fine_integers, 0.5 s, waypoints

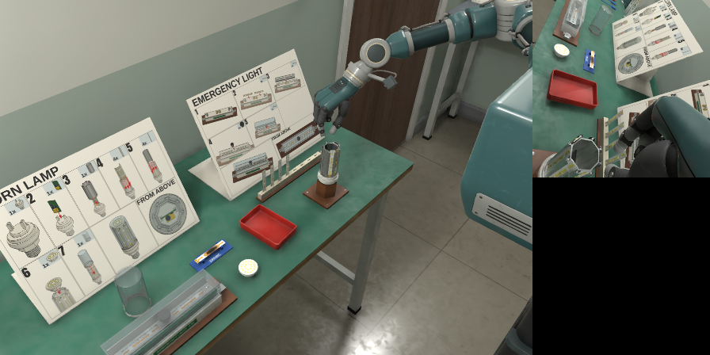R 526 -129 200, 3 8 -100, 37 92 8, 5, tips 15 33 124, 16 62 126, 6 44 70, -10 41 63, -22 40 57. Base. Camera -30 674 874, 53 -54 -66, -72 -70 0
52559,-12857,20016,5980,30625,1259,513,1544,3255,12430,1574,6162,12563,644,4373,7043,-969,4137,6324,-2183,3989,5712,0,0,0

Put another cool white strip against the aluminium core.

57477,-10245,18208,14583,27702,577,488,1546,3198,12433,1616,6140,12537,647,4358,7400,-968,4033,6561,-2086,3880,5968,-4,5,1
